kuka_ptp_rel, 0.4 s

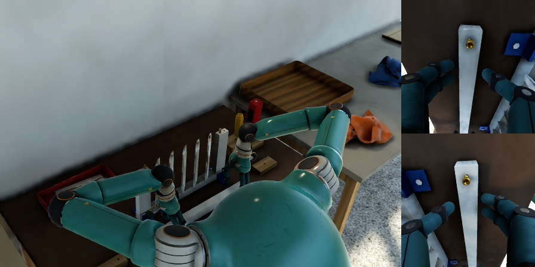R joints 83 86 -72 124 -90 66 53, 407 -244 802, -1 18 -98, -100 -8 -1, 41, tips 0 -30 146, 12 28 147, -12 28 147. L joints 96 52 -78 123 -103 73 98, 384 39 802, 2 -18 -98, 100 8 1, 42, tips 0 30 145, 12 -29 146, -12 -29 147. Torso joints 408. Base. Camera -460 610 1935, 63 -50 -60, -59 -81 6

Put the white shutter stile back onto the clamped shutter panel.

R: PTP_REL {A1 -1.58, A2 -1.27, A3 -0.79, A4 -0.99, A5 -2.09, A6 -1.34, A7 0.09}
R: GRIP(24.9)
R: SET_thumb({thumb_x 0.0, thumb_y 6.9, thumb_z 0.0})
R: SET_index({index_x 0.0, index_y -8.0, index_z 0.0})
R: SET_middle({middle_x 0.0, middle_y -8.6, middle_z 0.0})
L: PTP_REL {A1 -1.52, A2 -0.82, A3 -1.15, A4 -0.98, A5 -2.19, A6 -1.01, A7 -0.18}
L: GRIP(29.1)
L: SET_thumb({thumb_x 0.0, thumb_y -5.3, thumb_z 0.0})
L: SET_index({index_x 0.0, index_y 6.5, index_z 0.0})
L: SET_middle({middle_x 0.0, middle_y 6.7, middle_z 0.0})
